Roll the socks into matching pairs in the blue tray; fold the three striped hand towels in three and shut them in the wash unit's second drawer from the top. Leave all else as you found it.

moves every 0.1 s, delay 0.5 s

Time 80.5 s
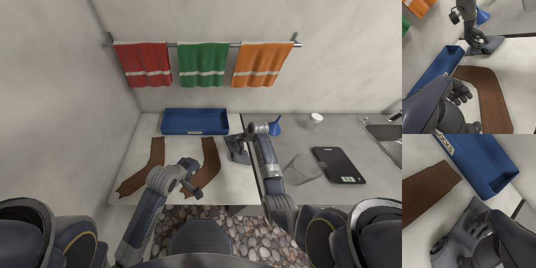C552 R548670354509596473471529591044t515517624i521577625m504576625r488577622l472579609e560630270 L485648307500600500450500413046t515484624i521423625m504423625r488422622l472420609e440633224 E500552

hold
hold
R499496499501500501500t500501500r500497500l500497500
R499491498503500501500t500507499i500497500m500499500r500494500l500495500
R500487497505500501500t500502500i500498500m500498500r500498500l500499500
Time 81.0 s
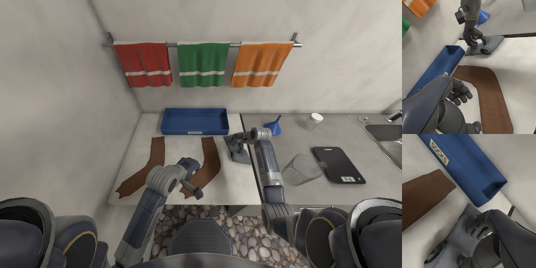C552 R547669357503599490471511595044t515517624i521576625m504576625r488577622l472579609e558633263 L485648307500600500450500413046t515484624i521423625m504423625r488422622l472420609e440633224 E500552

R501486496506500502500t501508499i500496500r500497500l501497500
R501489495507500502500t500498500i500500501r500502500l501502500
R502493493507500502500i500501500
R502495490508499503500i500501500l500502500
R503497487508499503500
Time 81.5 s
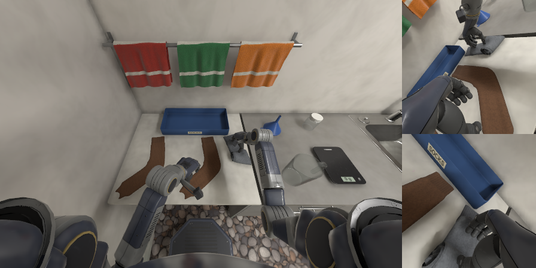C552 R547667357502600492471508595042t515519624i521576625m504576625r488574622l472576609e558633262 L485648307500600500450500413046t515484624i521423625m504423625r488422622l472420609e440633224 E500552

R504498485508500502500
R505498483508501502500
R505498481508500502500
R505499481507500502500
R504500485505500501500
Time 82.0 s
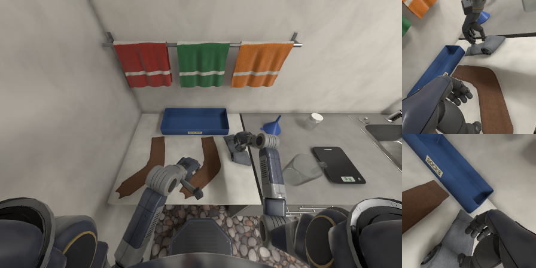C552 R548663355498600506470494595040t515520624i521574625m504574625r488575622l473577609e555635254 L485648307500600500450500413046t515484624i521423625m504423625r488422622l472420609e440633224 E500552

R503500489503500501500
R502500494
hold
R500500499500500500500
hold
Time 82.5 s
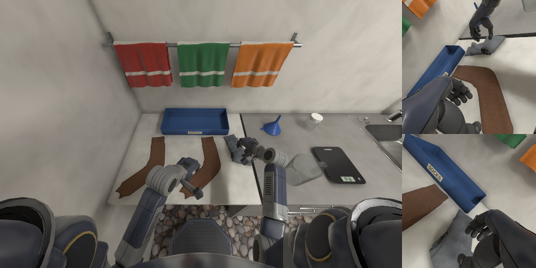C552 R550662347494598520471479593040t515519624i521574625m504574625r488575622l473577609e546636240 L485648307500600500450500413046t515484624i521423625m504423625r488422622l472420609e440633224 E500552

hold
R499499496500503500500
R498499494501506500500
R497500492501509500500
R497502491501512500500
R498503491501513500500
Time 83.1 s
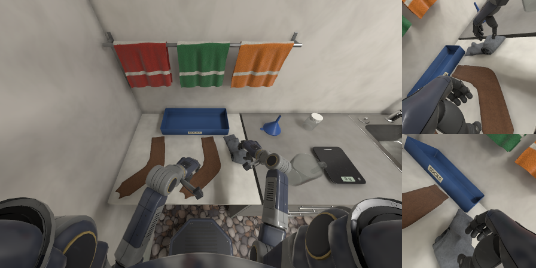C552 R551662344493597523472476593040t515519624i521574625m504574625r488575622l473577609e543635237 L485648308500600500450500413046t515484624i521423625m504423625r488422622l472420609e440633224 E500552

R498503491501514500500
R498504493501515500500
R498505494501515500500
R499506496502513500500
R499508497501510500500
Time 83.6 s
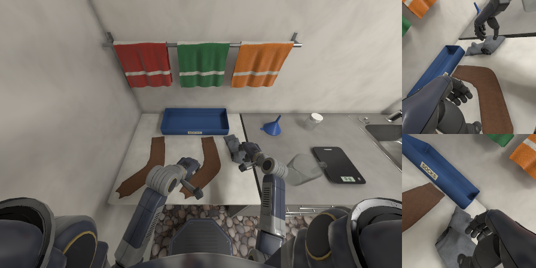C552 R551662341496597525484475595040t515519624i521574625m504574625r488575622l473577609e539634231 L485648307500600500450500413046t515484624i521423625m504423625r488422622l472420609e440633224 E500552

R499512498500506500500
R499514499e494498499
R500513499
R500510499
R500508499
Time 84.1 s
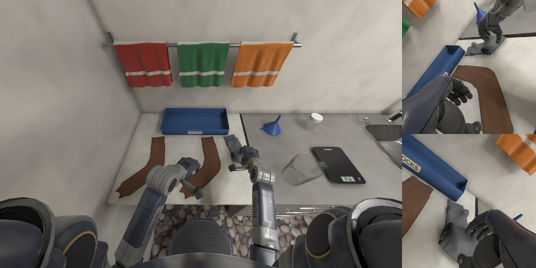C552 R550665338503596527510473596040t515519624i521574625m504574625r488575622l473577609e534631224 L485648308500600500450500413046t515484624i521423625m504423625r488422622l472420609e440633224 E500552

R500505499
R500503499
R500502499
hold
Rm501500501
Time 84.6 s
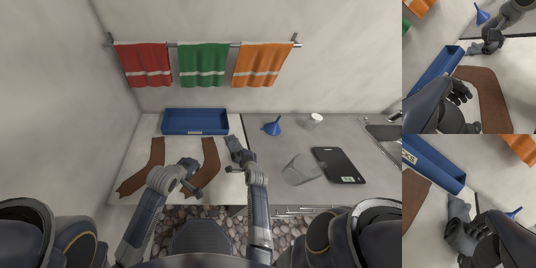C552 R550672338504596527515473595040t515519624i521574625m504574625r488575622l473577609e531631223 L485648308500600500450500413046t515484624i521423625m504423625r488422622l472420609e441633224 E500552

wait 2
R500500500502500500500t500504501i500495500m500494500r500494500l500496500
R500501501504500499500
R500501501504500499500t500505500i500495500m500494500r500494499l500496500
R500501500504500499500t500505500i500495500m500494500r500494499l500495500
R500501501505500499500t500505500i500495500m500494500r500494500
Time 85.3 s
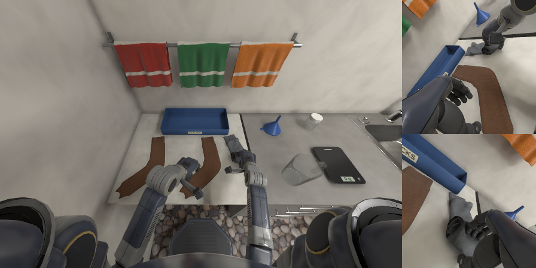C552 R550673338504596527515472595041t515519624i521574625m504575626r488575622l473577609e532631223 L485648308500600500450500413046t515484624i521423625m504423625r488422622l472420609e441633224 E500552

R500501501505500500500t500505500i500494500m500494500l500495500
R500502501504500500500t500505500i500494500m500493499r500495500l500495500
R500502501504500499500t500506500i500494500m500493499r500495500l500495500
R500502501504500499500i500493499m500493499r500495500l500494500
R500502501504499499500t500506499i500493499m500494499r500495500l500494500
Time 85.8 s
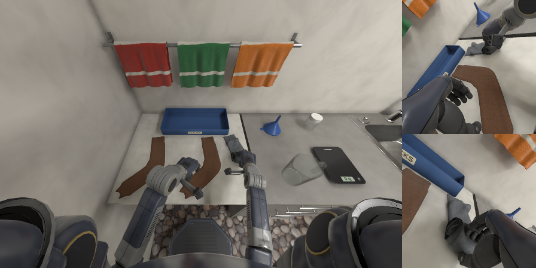C552 R550673339506594534515465593028t515525625i521568626m504568626r488566621l472570609e531630221 L485648308500600500450500413046t515484624i521423625m504423625r488422622l472420609e441633224 E500552

R500502501504499499500t500507499i500493499m500494499r500495500l500494500
R500502501504500500500m500494500r500495500l500494500
Rt501504500i500494500m500494500r500495500l500494500
R500502500501500500500t501502499i499493499m500493499r500494500l500494500
Ri499492499m500498498r500494500l501494500
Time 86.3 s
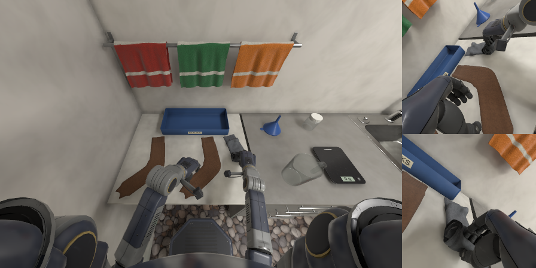C552 R551673341507590542514457589015t514530625i521561626m504561626r488558622l472562609e531630220 L485648308500600500450500413046t515484624i521423625m504423625r488422622l472420609e441633224 E500552

Ri500492499l501495500
Rt501511498i500494498m500496499l500498500
Rt502523493i499489495m501492498
Rt504534487i498485492m501490496
Rt505536485i498483492m501489495l500499500
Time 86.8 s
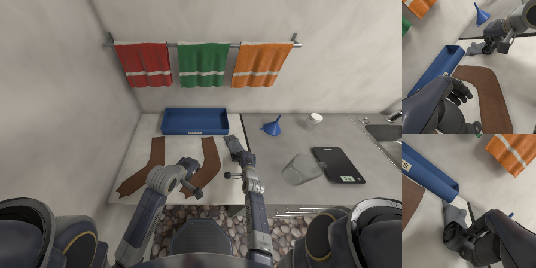C552 R551673342507588547514452587011t515531625i521556627m504556627r488552622l472554610e532630220 L485648308500600500450500413046t515484624i521423625m504423625r488422622l472420609e441633225 E500552

Ri498482491r500498499
R500503499t504533485
Rt504533485
Rm500488495
R499501500497499500500
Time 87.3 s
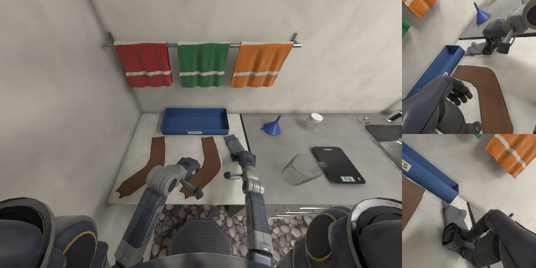C552 R551673342507588547514452587005t514533625i521552626m504554626r487549623l472550610e532630220 L485648308500600500450500413046t515484624i521423625m504423625r488422622l472420609e441633225 E500552

R499498501494498501500
R500494502491497501500t504534485m501488494
R500490503489496501500
R500488505487496501500
R500487506486495502500i496480491
R501488506486495502500
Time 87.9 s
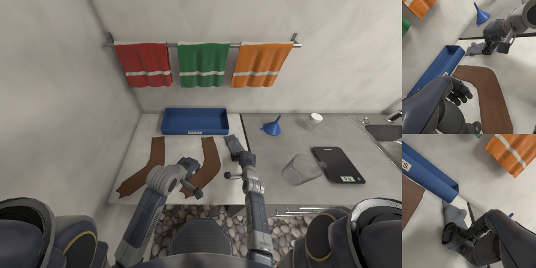C552 R551673342507589545513454588004t515535625i523553626m504554626r487548622l472549610e533630221 L485648308500600500450500413046t515484624i521423625m504423625r488422622l472420609e441633225 E500552

R500490507486494501500
R499491508486493500500
R499492509486493499500
R499494511487492499500
R498495512487492499500
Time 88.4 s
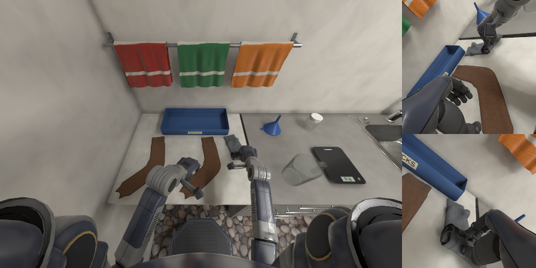C552 R551668343503596526508474596003t516535625i523553626m504554626r487548622l472549610e538633228 L485648308500600500450500413046t515484624i521423625m504423625r488422622l472420609e441633224 E500552

R498495512486492499500
R498496513486492499500
R497498513487493499500e522488539
R497499512488493498500
R498501511489493498500
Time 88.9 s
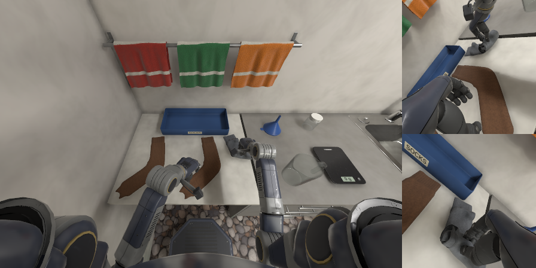C552 R550664348501600501495499600003t515535625i521553626m504553626r487547622l472549610e551636247 L485648308500600500450500413046t515484624i521423625m504423625r488422622l472420609e440633224 E500552

R496503512489493498500t503535484
R496504512489493497500
R495505512490493496500
R495506511490494497500
R496507510491494497500
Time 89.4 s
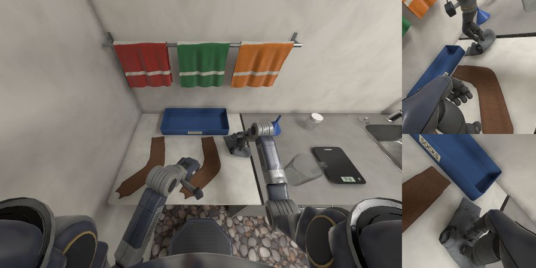C552 R549663354507596474480527594003t516534625i521553626m504552626r487547622l472549610e564628272 L485648307500600500450500413046t515484624i521423625m504423625r488422622l472420609e440633224 E500552

R497506508493495498500
R498505506495497499500
R498502503497498499500
hold
hold
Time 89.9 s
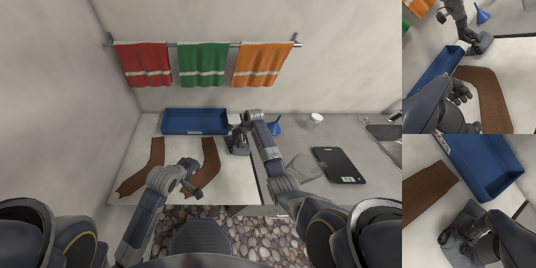C552 R548666360515589458471545585003t516535625i521553626m504552626r487547622l472549610e565621286 L485648307500600500450500413046t515484624i521423625m504423625r488422622l472420609e440633224 E500552

R500500502501501500500
R499502505501502500500
R497502506500503500500
R497502505
R498500503500501500500
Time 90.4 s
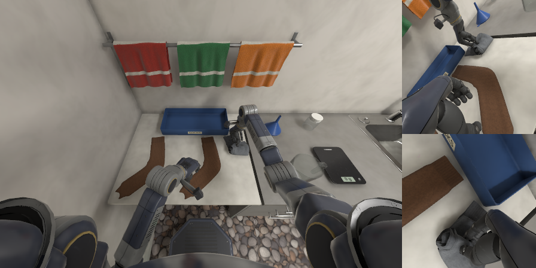C552 R547668363520585451468553578003t516535625i521553626m504552625r487547622l472549610e563616293 L485648307500600500450500413046t515484624i521423625m504423625r488422622l472420609e440633224 E500552

hold
R500499499
hold
R500500499501500500500t503534485l500501500
R499499501504501501500t501523491i499490496m500498498r499507501l499505500
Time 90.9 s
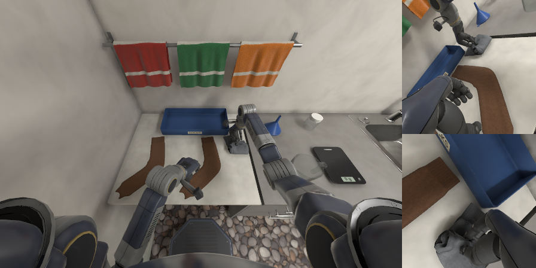C552 R546669366519585450470553579003t516535625i521553626m504552625r487547622l472549610e562614296 L485648307500600500450500413046t515484624i521423625m504423625r488422622l472420609e440633224 E500552

R499499502506501502500t499502498i500510501m500510500r499520502l497518501
R499498502508501503500t499485500i500519500m500522500r498528502l499524500
R499498502508501503500t499481500i500518500m500520500r501519500l502522499
R499498503508501503500t499482500i500515498m500514499r502507498l502512499
R499499503508501503500t500493500i500507499m500505500r502503498l502506499
R498499502508501502500t500499500i500502499m500501500
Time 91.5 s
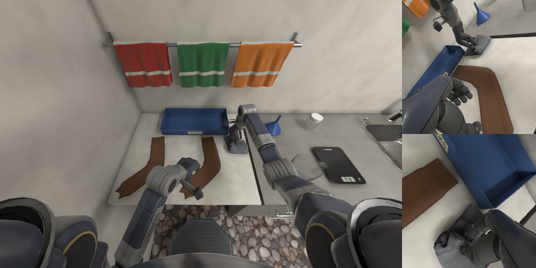C552 R546669366518586452471551581003t516534625i521553626m504552625r487548622l472550610e562615295 L485648307500600500450500413046t515484624i521423625m504423625r488422622l472420609e440633224 E500552

R498499502508501502500
R499499503508501503500r500501500
R499499503508501503500
R499499502508501502500
R499499502508501502500
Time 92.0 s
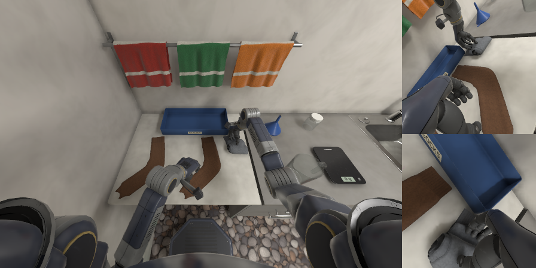C552 R545669369512593465470536588043t515517624i521575625m504576625r488573622l472577609e564619289 L485648307500600500450500413046t515484624i521423625m504423625r488422622l472420609e440633224 E500552

R498499503508501503500
R498499502508501503500
hold
hold
hold
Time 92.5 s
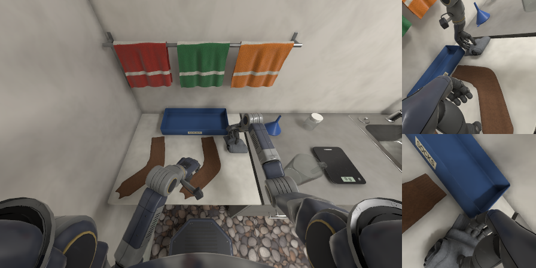C552 R544668372506598481471520593042t515518625i521575625m504576625r488575622l473578609e563624281 L485648307500600500450500413046t515484624i521423625m504423625r488422622l472420609e440633224 E500552

R500495499502500500500
R500490498504500501500
R501487496505500502500
R501485495506500502500
R501488493507501502500
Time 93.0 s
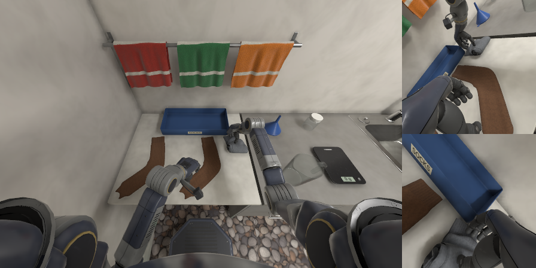C552 R544668373503599490471511595042t515518625i521575625m504576625r488575622l473578609e563626278 L485648307500600500450500413046t515484624i521423625m504423625r488422622l472420609e440633224 E500552

R501493491507502502500
R502496489507504501500
R503497488507505501500
R503498485507505502500
R504499483508505502500
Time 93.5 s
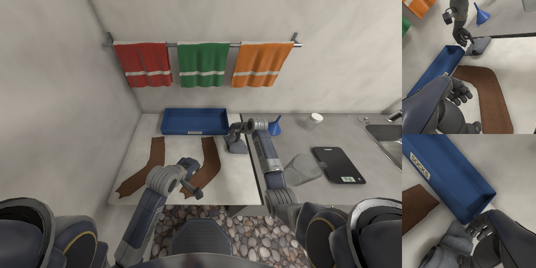C552 R544663372501600497471503596042t515518625i521575625m504576625r488575622l473578609e563628274 L485648307500600500450500413046t515484624i521423625m504423625r488422622l472420609e440633224 E500552

R503499480508505501500
R504499478507505501500
R504499479506505501500
R504499480506505501500
R503499483505503501500
